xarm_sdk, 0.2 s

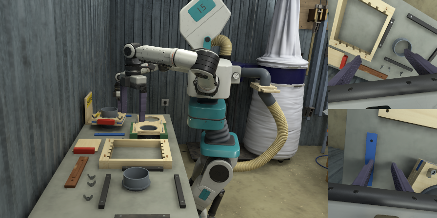R 617 -285 29, -1 0 -100, -32 95 0, 52. L 342 420 257, 0 0 -100, -73 68 0, 128. Base. Camera 47 1546 608, 14 -95 -27, -99 -16 4
right.set_servo_cartesian([616.9, -285.4, 28.8, 179.8, -0.2, -161.3])
right.set_gripper_position(345)
left.set_servo_cartesian([342.3, 420.4, 257.2, -179.9, -0.2, -133.1])
left.set_gripper_position(850)
base.move(0.0, 0.0, 0.0)

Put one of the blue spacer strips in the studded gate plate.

right.set_servo_cartesian([617.1, -284.8, 29.3, 179.9, 0.0, -161.1])
left.set_servo_cartesian([342.1, 420.4, 257.3, -179.9, -0.2, -133.1])
base.move(-0.2, 0.0, 0.0)
